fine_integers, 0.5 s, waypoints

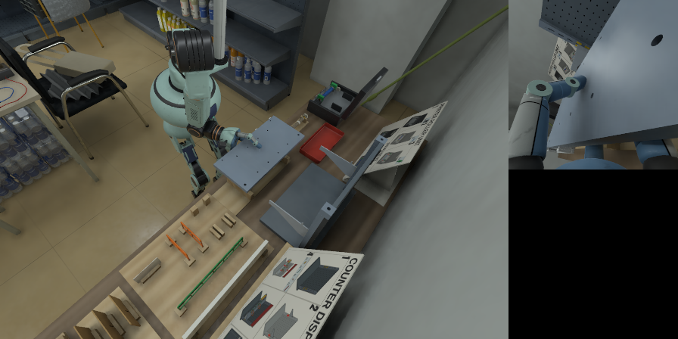R 436 -3 145, 88 46 -9, -8 -4 -100, 6, tips 0 -18 145, 6 6 146, -4 6 147. Base. Camera 872 -450 898, -40 41 -82, 65 75 5
43591,-257,14463,-14781,8968,-8128,597,0,-1800,14512,581,561,14603,-398,561,14669,0,0,0

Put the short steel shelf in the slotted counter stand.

53744,2046,19840,-14746,8929,-8122,2705,0,578,13088,-2378,-1353,11740,2735,-1535,11565,3,19,0
